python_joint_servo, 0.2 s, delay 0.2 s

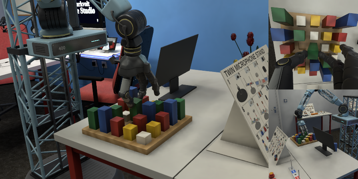R joints 40 48 39 106 -34 46 -77, 663 -100 919, -11 9 -99, -7 99 10, 29, tips 0 -29 175, 30 95 176, 0 24 177, -30 95 177. Torso joints 568. Camera 1394 -862 1302, -66 68 -31, 73 67 -7
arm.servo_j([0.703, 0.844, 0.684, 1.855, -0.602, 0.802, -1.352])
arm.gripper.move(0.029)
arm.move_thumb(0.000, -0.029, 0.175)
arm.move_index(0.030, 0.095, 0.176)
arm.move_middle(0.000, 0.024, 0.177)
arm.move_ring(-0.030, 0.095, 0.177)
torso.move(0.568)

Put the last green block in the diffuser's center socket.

arm.servo_j([0.669, 0.845, 0.660, 1.854, -0.624, 0.791, -1.319])
arm.gripper.move(0.015)
arm.move_thumb(0.000, -0.007, 0.167)
arm.move_middle(0.000, -0.008, 0.164)
arm.move_ring(-0.030, 0.094, 0.177)
